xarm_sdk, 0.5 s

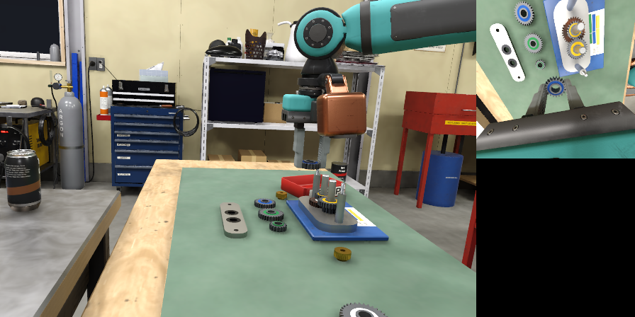R 528 -484 959, -1 0 -100, -94 33 1, 34. Camera 951 54 1098, -44 -87 -21, -90 44 5
arm.set_servo_cartesian([527.6, -483.8, 958.9, 179.6, -0.1, -109.4])
arm.set_gripper_position(265)

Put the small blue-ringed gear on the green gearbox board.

arm.set_servo_cartesian([582.5, -468.0, 852.2, 180.3, 0.0, -109.4])
arm.set_gripper_position(189)
